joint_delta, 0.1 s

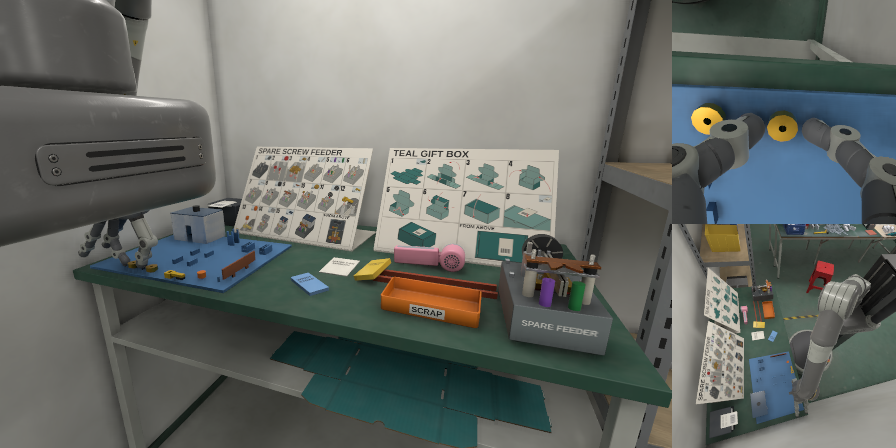R joints -35 59 22 96 -47 37 -23, 402 443 832, 0 0 -100, -6 100 0, 31, tips 0 -28 176, 30 123 159, 0 25 178, -30 125 157. Torso joints 871. Base. Camera -99 -325 1130, 87 40 -27, 42 -91 -1

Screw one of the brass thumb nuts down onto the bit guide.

R500500500501500499500493t500504500i500502498m500496500r500501500 B500500500
